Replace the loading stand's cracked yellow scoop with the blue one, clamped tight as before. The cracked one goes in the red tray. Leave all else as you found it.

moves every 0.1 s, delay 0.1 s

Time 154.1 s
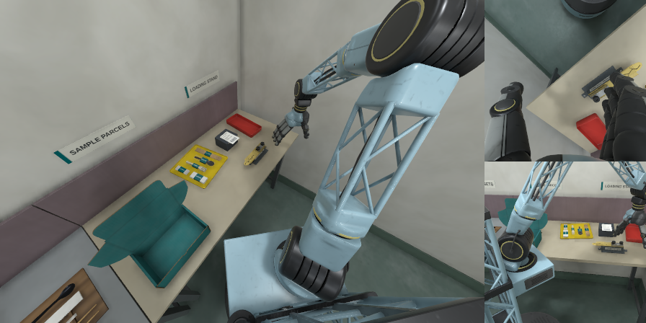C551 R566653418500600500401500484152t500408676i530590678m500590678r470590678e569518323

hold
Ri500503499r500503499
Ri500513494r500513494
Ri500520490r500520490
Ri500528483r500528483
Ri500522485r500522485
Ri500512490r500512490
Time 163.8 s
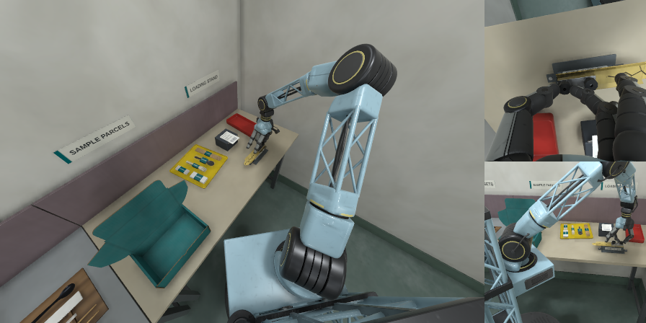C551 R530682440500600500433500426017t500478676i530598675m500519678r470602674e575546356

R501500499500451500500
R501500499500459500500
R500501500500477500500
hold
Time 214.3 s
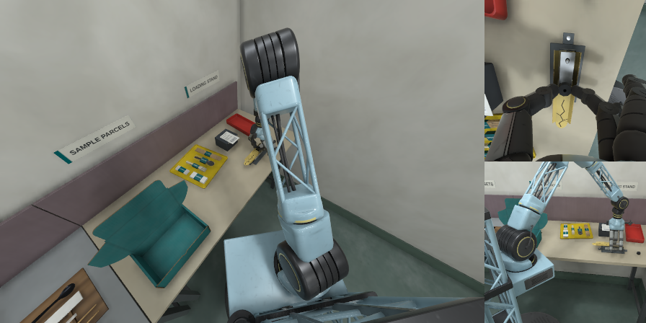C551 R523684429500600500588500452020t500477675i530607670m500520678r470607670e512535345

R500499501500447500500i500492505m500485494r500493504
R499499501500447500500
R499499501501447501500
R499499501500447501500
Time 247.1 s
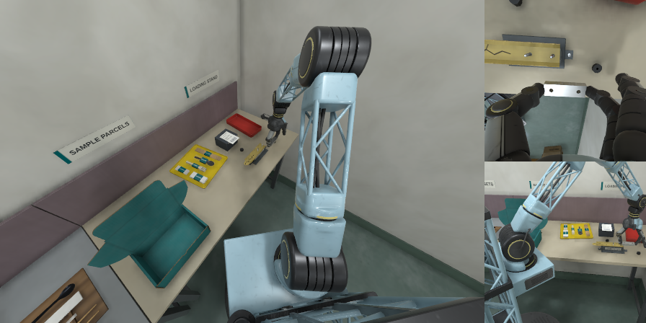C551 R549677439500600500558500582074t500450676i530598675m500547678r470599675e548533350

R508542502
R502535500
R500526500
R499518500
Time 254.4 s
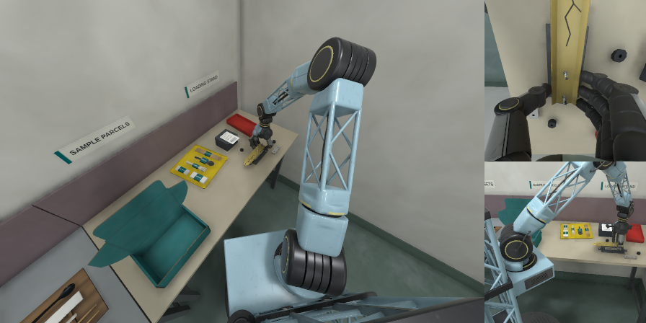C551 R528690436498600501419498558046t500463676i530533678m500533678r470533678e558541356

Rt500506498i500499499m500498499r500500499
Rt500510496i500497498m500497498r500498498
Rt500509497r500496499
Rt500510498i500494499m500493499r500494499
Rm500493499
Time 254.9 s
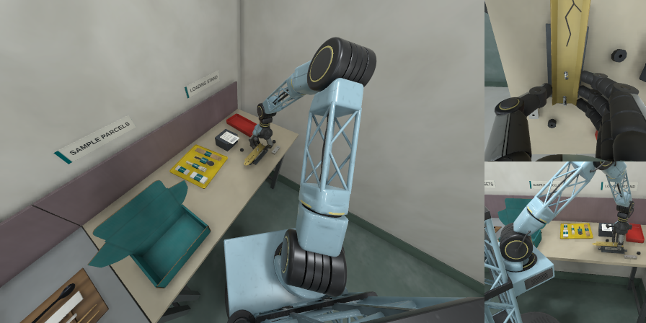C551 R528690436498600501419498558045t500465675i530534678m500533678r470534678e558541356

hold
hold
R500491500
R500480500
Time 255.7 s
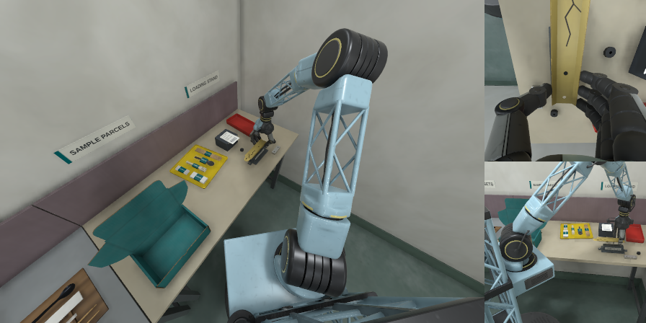C551 R529678437498600502420497561045t500464676i530533678m500533678r470533678e558535350

R517490529499544501500e491507508
R502496539499548500500e480516519
R489500542499549500500
R483501540500549500500
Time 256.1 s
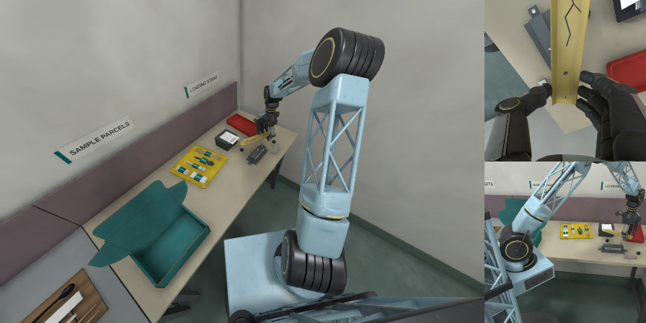C551 R534671447499600502466497594045t500464676i530533678m500533678r470533678e554536352

R482501539500548500500
R481500539500547500500
R480500539501545499500
R479500542501535499500
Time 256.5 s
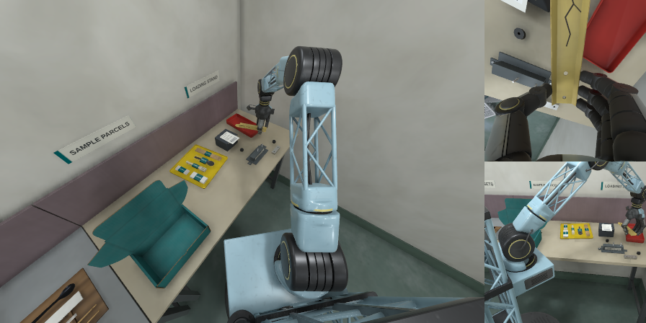C551 R528672464500600501534499594045t500464676i530533678m500533678r470533678e541546362

R476500546501523500500
R477503546501511500500
R478505542501504500500
R480509537
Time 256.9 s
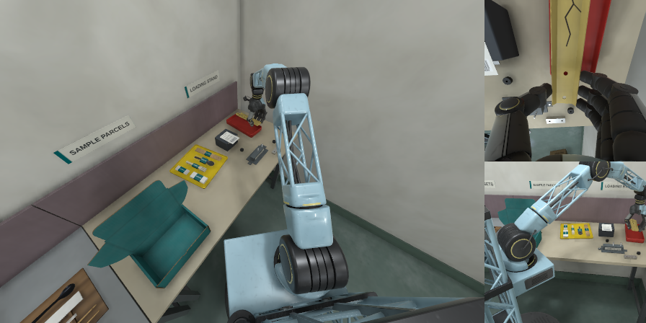C551 R518672481502600501566498575045t500464676i530533678m500533678r470533678e530562372

R484522529
R489533519
R493533510
R496525506
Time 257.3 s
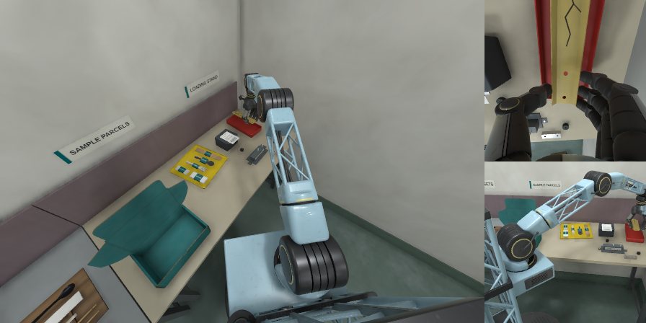C551 R511680494502600501567497575045t500464676i530533678m500533678r470533678e526582381

R498513502
hold
hold
hold
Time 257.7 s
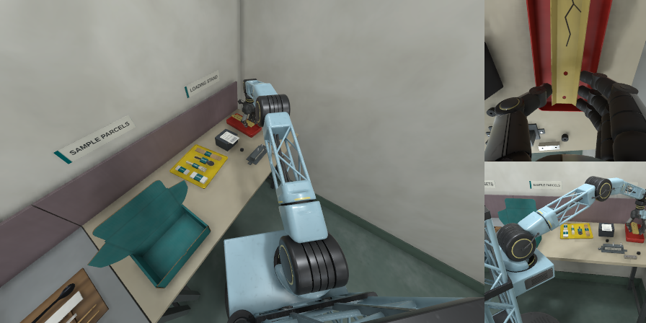C551 R510687495502600502566497575045t500464676i530533678m500533678r470533678e525588383

hold
R500500500
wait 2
R504505495499500499500
R507510490498500498500
R507517490498500498500
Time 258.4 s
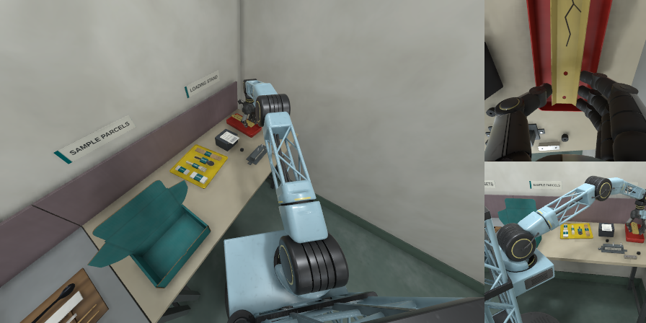C551 R510687495503600502566497575045t500464676i530533678m500533678r470533678e525587383

R504520494
R502519498
R500514499
R500506500
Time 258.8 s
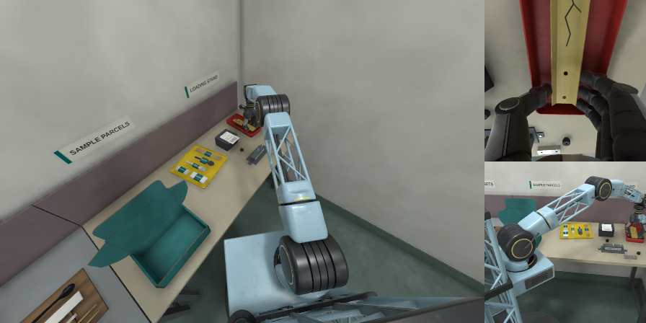C551 R513695492504600500566497575045t500464676i530533678m500533678r470533678e525588383

R500502500
hold
hold
Rt500508498i500496499m500495499r500497500
Rt500503500i500499500m500498500r500499500
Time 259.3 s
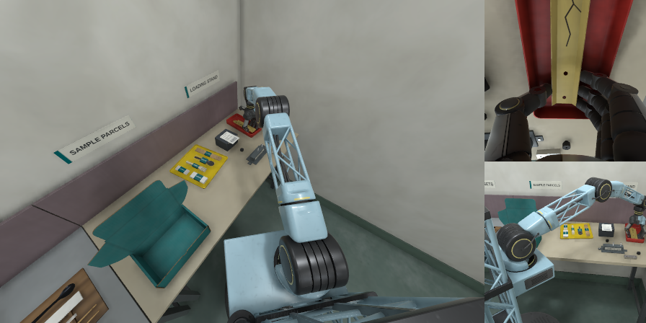C551 R513697492504600500566497575045t500464676i530533678m500533678r470533678e525589383

Rt500499500i500501500m500501500r500501500
hold
Rt500499500i500501500m500501500r500501500
Rt500499500i500501500m500501500r500501500
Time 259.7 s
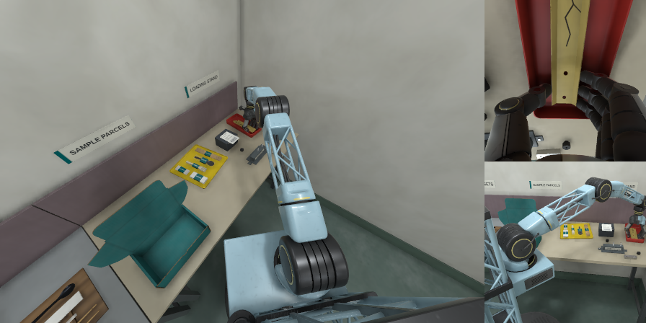C551 R513697492504600500566497575048t500463676i530534678m500534678r470534678e525589383

Rt500497500i500503500m500503500r500503500
R500498500t500496500i500503500m500503500r500503500
R500488500
R500475500t500498500m500502500
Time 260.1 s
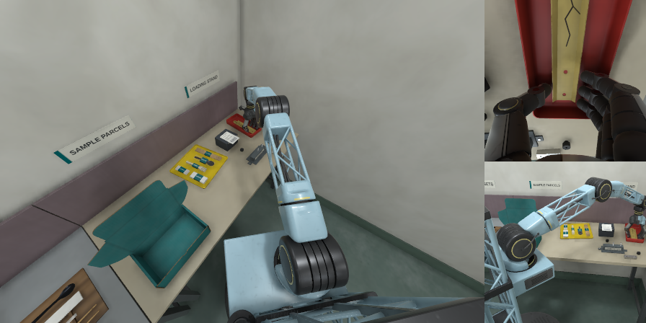C551 R513697492504600500566497575052t500461676i530536678m500536678r470536678e525589383

R500458499500499500500t500500499i500501500r500501500
R498449497499496500500
R488450486500485500500
R476460473500472500500e499450478
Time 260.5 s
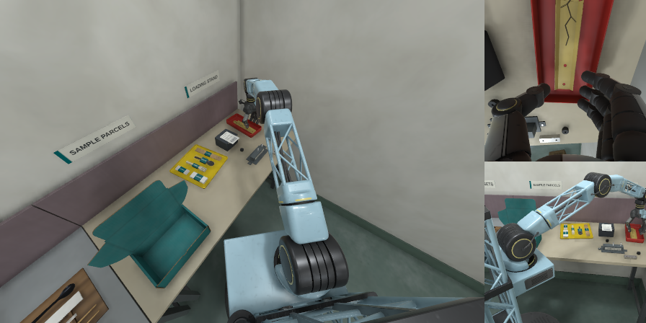C551 R512682491504600500565497576055t500460676i530538678m500538678r470537678e525581381

R465476460500460500500t500500501e499447473
R460491454500453500500e499453473
R456500449500449500500e499458474
R454500448500448500500e501464476
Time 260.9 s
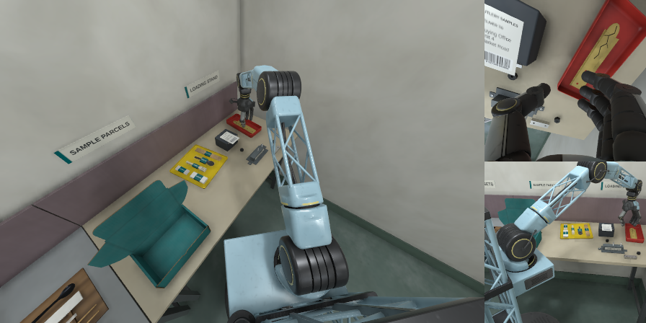C551 R500671477503600503518497598055t500460676i530538678m500538678r470538678e525560370

R454499447499447500500e503470479
R454501448499447500500e504476482
R454500448499447500500
R454500448499447500500
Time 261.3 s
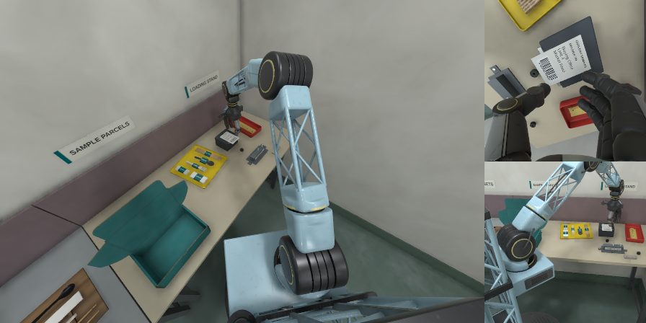C551 R481671456501600504446497584055t500460676i530538678m500538678r470538678e526547361

R454500448499447500500
R454501448499447501500
R455501448499448500500
R455500449499448500500
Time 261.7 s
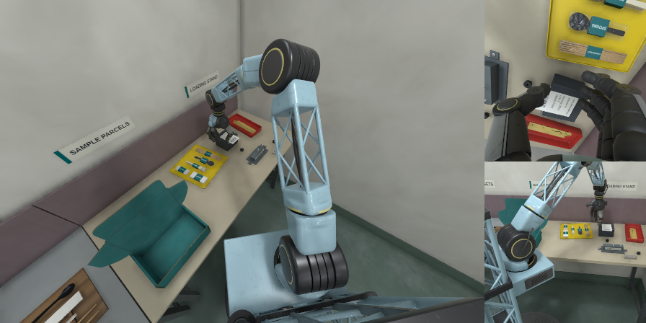C551 R462671434498600503403497522055t500460676i530538678m500538678r470538678e526541356

R453500448499447500500
R454501448499447500500e497505504
R454501448499447500500
R454501448499447500500
